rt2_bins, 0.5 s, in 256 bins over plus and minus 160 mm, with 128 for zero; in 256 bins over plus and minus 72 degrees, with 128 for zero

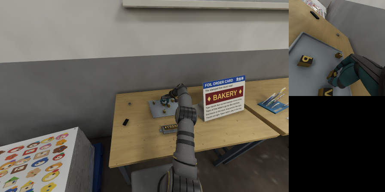R 608 -138 27, 0 1 -100, 57 82 0, 11, tips 13 22 104, 13 54 105, 6 36 62. Base. Camera 25 143 626, 76 -14 -63, -18 -98 0

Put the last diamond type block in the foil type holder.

0 122 126 158 127 128 123 255 128 132 127 128 126 127 128 128 125 128 128 128
